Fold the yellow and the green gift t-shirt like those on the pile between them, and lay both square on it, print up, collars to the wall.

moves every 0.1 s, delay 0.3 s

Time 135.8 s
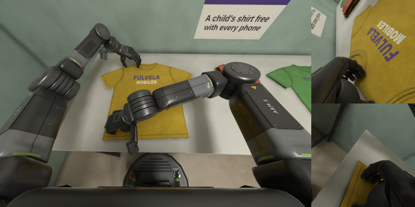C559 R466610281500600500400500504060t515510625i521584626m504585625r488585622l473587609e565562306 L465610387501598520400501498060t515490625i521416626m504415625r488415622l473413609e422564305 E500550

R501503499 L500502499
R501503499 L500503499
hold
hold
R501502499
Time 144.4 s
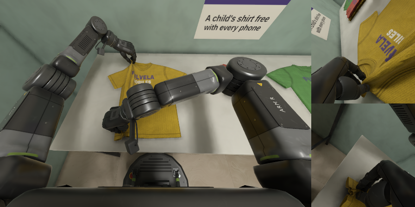C559 R466600281496600500400496504001t515536625i522551626m505552625r487547622l473549609e566557307 L465600387504597524400504499000t517456625i520440625m501451627r488453622l473450609e420561305 E500550

R501479499500500504500 L501479498502500496500
R502479499500500503500 L500480498502499497500
R502479499500500503500 L501479499502500497500
R501480499500500503500 L501479499502500497500
R501481499500500503500i497479490 L501480499502500497500
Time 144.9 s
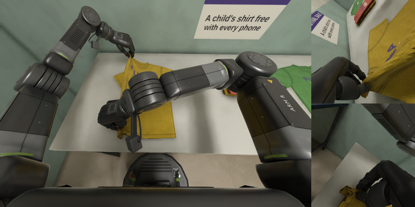C559 R466589281490600500401490504001t515536625i522551626m505552625r487547622l473549609e568553307 L465590387509596527401510498000t517456625i520440625m501451627r488453622l473450609e416559304 E500550

R501487499500500502500 L500487499
hold
L501499498
hold
hold
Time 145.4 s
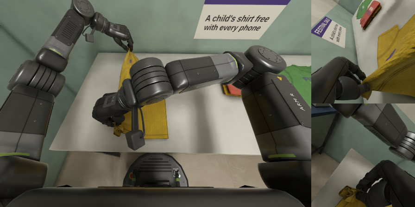C559 R466582281486599500401486503001t515536625i522552626m505552625r487547622l473549609e570550307 L465582387513595529401514499000t517456625i520440625m501451627r488453622l473450609e415557304 E500550

L501499499
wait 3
R502489498500500501500 L501489499501499499500e498493500
R502479498500500502500 L501479499502499498500
R502474499500500503500 L501472498503499497500
R502474499500500503500 L501473498502500497500
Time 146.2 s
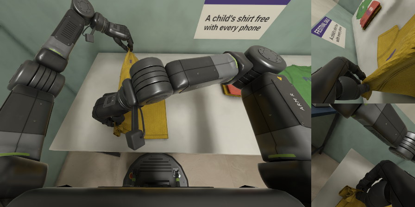C559 R466580281486599500401486504001t515536625i522552626m505552625r487547622l473549609e570550306 L465580387514594530401515498000t517456625i520440625m501451627r488453622l473450609e415557304 E500550

R502474499500500503500 L500474499502500497500
R502474499500500503500 L501474499502499497500
R502474499500500503500 L501474498502499497500
R502474499500500503500 L501474498503499497500
R502474498500500503500 L501474499503499497500
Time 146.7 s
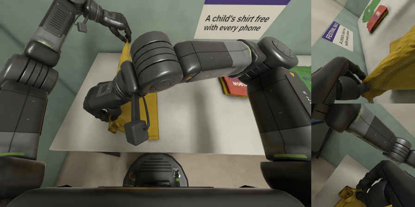C559 R466567281480598500402480504001t515536625i522552626m505552625r487547622l473549609e571544306 L465567387519592534402521498000t517456625i520440625m501451627r488453622l473450609e413552304 E500550

R501475498500500503500 L501474499502499497500
R501475499500500503500 L501475499502500498500
R502474499500500503500 L501474499502500498500
R502475499500501503500 L501474498502499497500
R502475499500501503500 L501474498502499497500e501489499
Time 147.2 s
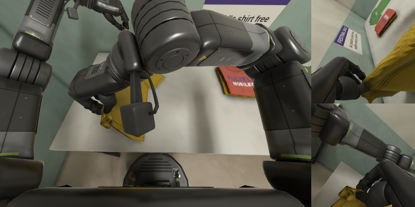C559 R467554281475597500403475503001t515536625i522552626m505552625r487547622l473549609e572538305 L466554387523590537403526498000t517456625i520440625m501451627r488453622l473450609e413547304 E500550

R502474498500500503500 L501474498503499497500e500486500
R502474498500500503500 L501474499502500497500
R502474499500500503500 L501474499502500497500
R502474499500500503500 L501474499502499497500
R502475498500500503500 L501475498503499497500
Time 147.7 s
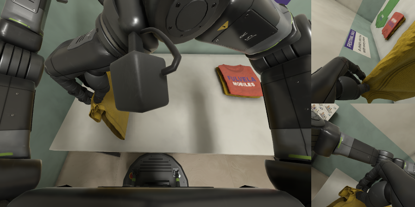C559 R467541281470595500405470504001t515536625i522552626m505552625r487547622l473549609e573533305 L466541387528587541405531498000t517456625i520440625m501451627r488453622l473450609e414541304 E500550

R502474498501500503500 L501474498503499497500
R502475498501500503500 L501474498502499497500
R502474499500500503500 L501474498502499498500
R502474499500500503500 L501474499502500498500
R501476499500500503500 L502475499502500497500
